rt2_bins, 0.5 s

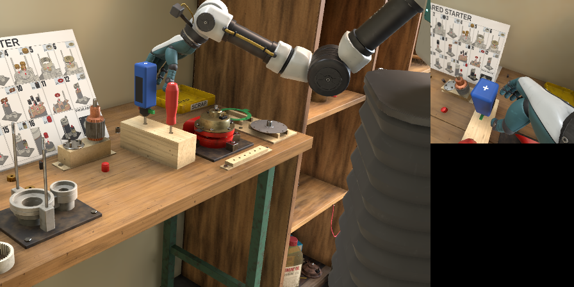R 611 -321 160, 17 38 -91, 82 -57 -9, 57, tips 15 12 124, 21 84 126, 4 84 125, -13 84 122, -28 85 109. Base. Camera 351 975 557, 7 -92 -38, -99 -11 7

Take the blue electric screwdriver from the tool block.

0 134 144 130 70 147 131 107 127 124 128 128 129 128 128 129 128 128 128 128 128 128 128 128 128 128
